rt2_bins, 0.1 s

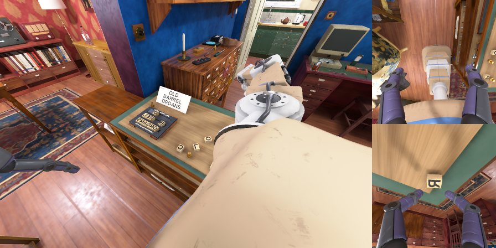R 19 -797 68, -31 -15 -94, 45 -89 -1, 45, tips 0 -31 146, 0 31 146. L 348 30 338, 0 0 -100, 0 -100 0, 126, tips 0 75 146, 0 -74 147. Base. Head -58 45. Camera 62 -74 611, 37 -60 -71, -85 -53 0

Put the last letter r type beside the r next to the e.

0 127 128 128 128 128 128 163 128 128 128 128 128 128 127 128 128 128 128 128 0 128 128 128 128 128 128 128 128 128 128 128
